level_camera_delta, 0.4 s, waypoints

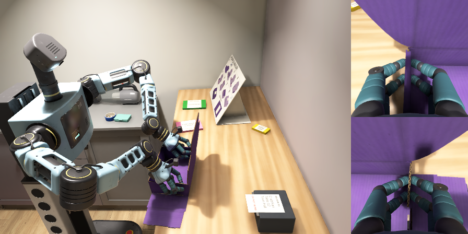R -58 756 731, 54 83 -9, -17 0 -99, 0, tips 19 -6 127, 19 8 128, -19 6 128, -19 -8 128. L -6 756 946, 74 66 -15, -19 -1 -98, 3, tips 19 7 128, 19 -12 129, -19 -12 129, -19 7 127. Base. Camera 1643, -5 51 86, 100 9 0

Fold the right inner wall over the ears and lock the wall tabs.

R497507501498499492500t500507497i500481489m500482489r500521488 L502502500499500497497t500489494i500522489m500522489r500485492 B500500500
